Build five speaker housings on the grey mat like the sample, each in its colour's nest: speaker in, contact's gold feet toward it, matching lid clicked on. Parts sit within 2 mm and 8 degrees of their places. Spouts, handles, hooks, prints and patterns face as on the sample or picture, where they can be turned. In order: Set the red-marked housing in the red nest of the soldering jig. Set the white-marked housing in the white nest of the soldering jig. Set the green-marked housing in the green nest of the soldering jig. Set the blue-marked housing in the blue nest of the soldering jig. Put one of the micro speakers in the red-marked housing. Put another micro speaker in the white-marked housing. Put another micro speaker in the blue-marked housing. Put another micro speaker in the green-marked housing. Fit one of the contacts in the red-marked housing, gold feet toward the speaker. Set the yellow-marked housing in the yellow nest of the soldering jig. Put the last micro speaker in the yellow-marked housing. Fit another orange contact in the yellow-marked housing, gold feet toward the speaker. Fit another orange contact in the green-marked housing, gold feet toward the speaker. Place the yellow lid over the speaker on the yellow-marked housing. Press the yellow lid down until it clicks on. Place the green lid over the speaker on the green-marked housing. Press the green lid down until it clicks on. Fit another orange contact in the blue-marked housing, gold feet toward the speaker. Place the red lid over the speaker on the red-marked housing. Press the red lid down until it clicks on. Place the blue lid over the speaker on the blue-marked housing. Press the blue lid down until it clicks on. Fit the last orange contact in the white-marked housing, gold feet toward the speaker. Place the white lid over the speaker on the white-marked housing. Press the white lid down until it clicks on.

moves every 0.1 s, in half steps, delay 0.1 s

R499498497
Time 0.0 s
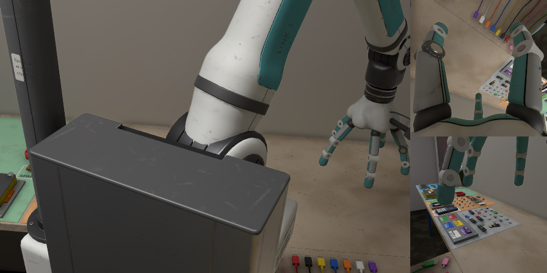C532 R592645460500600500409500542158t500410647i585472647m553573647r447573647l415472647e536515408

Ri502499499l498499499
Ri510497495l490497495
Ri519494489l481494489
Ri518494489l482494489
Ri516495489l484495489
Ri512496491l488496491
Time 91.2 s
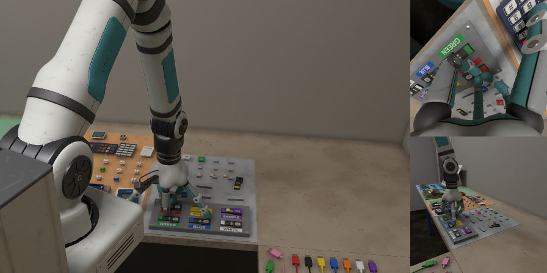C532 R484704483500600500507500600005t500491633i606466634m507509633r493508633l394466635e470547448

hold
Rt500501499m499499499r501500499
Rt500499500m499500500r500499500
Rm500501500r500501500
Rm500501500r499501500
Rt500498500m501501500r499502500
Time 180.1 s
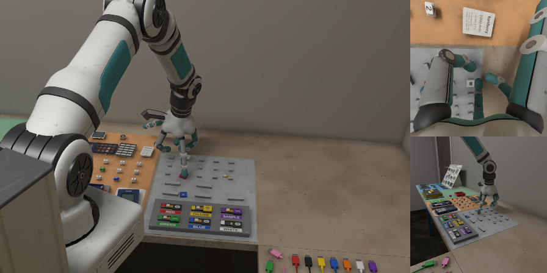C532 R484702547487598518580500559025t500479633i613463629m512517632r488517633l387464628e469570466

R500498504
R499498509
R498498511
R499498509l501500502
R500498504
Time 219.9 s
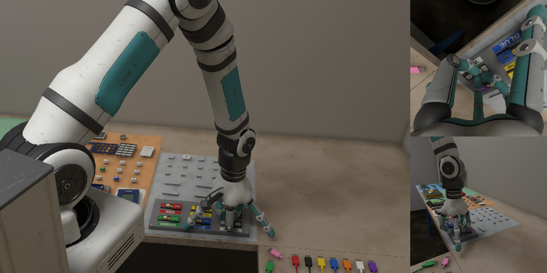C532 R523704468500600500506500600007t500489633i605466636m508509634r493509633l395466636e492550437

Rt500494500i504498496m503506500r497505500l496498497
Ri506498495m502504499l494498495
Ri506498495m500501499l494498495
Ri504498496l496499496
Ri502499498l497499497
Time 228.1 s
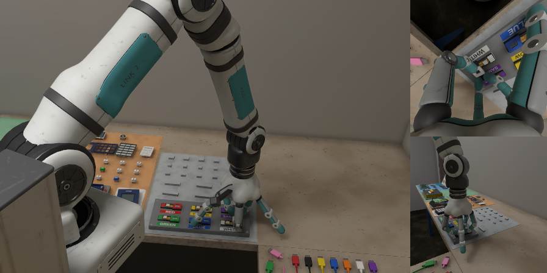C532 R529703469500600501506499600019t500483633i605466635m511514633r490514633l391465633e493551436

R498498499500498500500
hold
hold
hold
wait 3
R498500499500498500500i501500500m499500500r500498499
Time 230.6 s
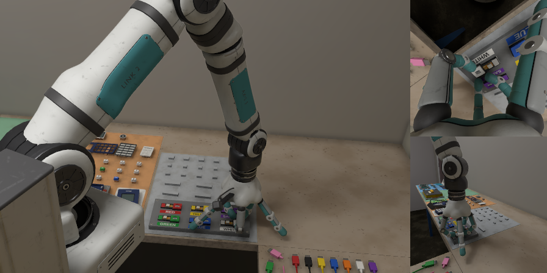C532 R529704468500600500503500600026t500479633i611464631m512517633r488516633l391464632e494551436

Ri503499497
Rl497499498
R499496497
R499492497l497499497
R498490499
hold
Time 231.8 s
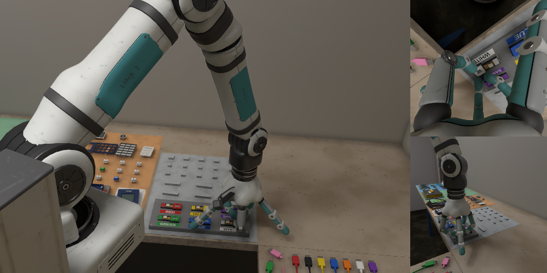C532 R529703468500600500503500600019t500483633i611464631m511515632r489514633l387463629e494550435

Rt500504500m497496500r503496500
R498500499t500501499m500499499r501499499
R499504497t500502499i500500499m499499499r501499499l503501503
R501508498t500501500i502499498m500500501l500501500
R500510500t500502500i501499499m499499500r501499500l502501502
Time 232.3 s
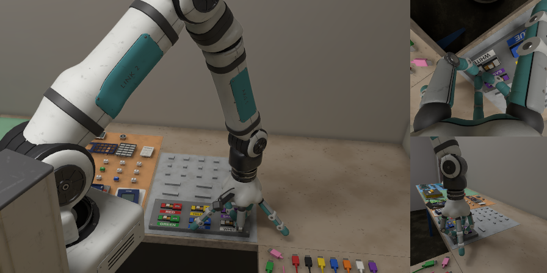C532 R529703467500600500503500600011t500487632i609465632m508511632r492511632l388464630e494550435

R498508499i501499499l502501502
R499510497l504501503
R499514497i499501501
hold
Rl502500502
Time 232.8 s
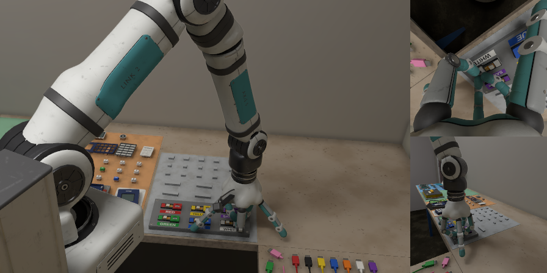C532 R529704468500600501503499600008t500489631i609464632m508510631r493509631l392465633e495551436

hold
Ri499500501
Rl500500499
hold
hold
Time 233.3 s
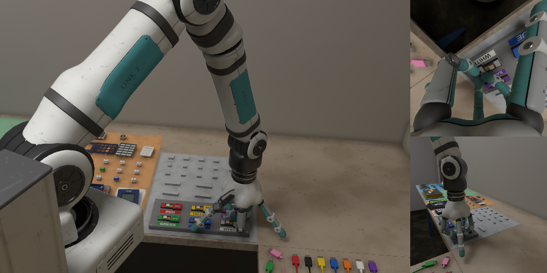C532 R529704468500600501503499600007t500489631i609465633m508510631r493509631l394465635e495552436

Rl501500501
hold
R499510497t500499501l501501501
R499498497t500494504i501500499m503505504r496505504l499500499
R499482497t500483508i503499497m510515508r490515508l495499496
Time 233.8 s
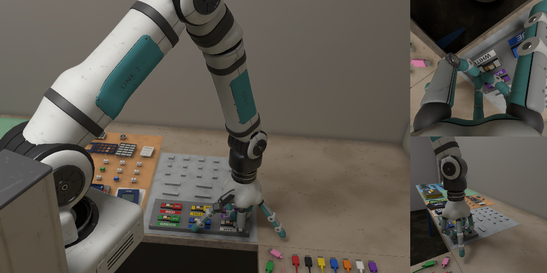C532 R529704468500600501503499600008t500489631i608465633m508510631r493509631l394466635e495551435

R499472497t500479509i504499496m513518509r485520509l493498494
R499464497t500477507i504499496m512517507r487518507
R498456496t500486503r492511503
R498446499t500491502
R498438499t500498500
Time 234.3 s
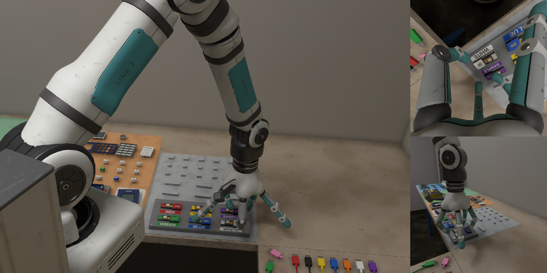C532 R529695467500600500503500600059t500462641i608465634m522530641r478530641l388464629e491546432

R500434500t500498501m501501500
R499432497t500501499
R497434498500498500500
R487448499500484500500
R471466500499466502500
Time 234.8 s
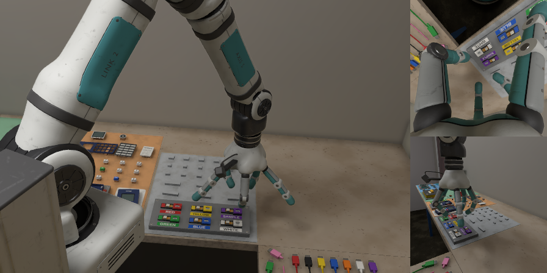C532 R529678468500600501501499600062t500461641i608465634m523531641r477531641l387464629e483536425

R451484502500440500500
R435496501500424500500
R442498501500434500500
R461498501500454500500
R481500500500476500500
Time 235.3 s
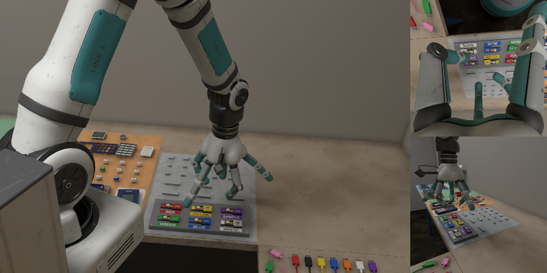C532 R516675468500600500449500586062t500461641i608465634m523531641r477532641l387464629e475532422

hold
hold
hold
hold
R499498497
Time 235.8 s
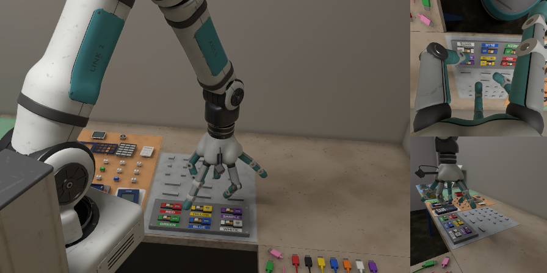C532 R514675469500600500443500582062t500461641i608465634m523531641r477532641l387464629e473531422

hold
hold
hold
hold
hold
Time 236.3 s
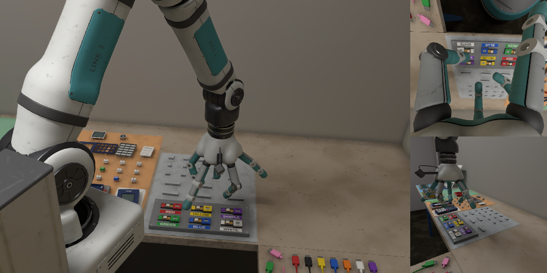C532 R514675469500600500443500582062t500461641i608465634m523531641r477532641l387464629e473531422

hold
hold
hold
hold
hold
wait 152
done
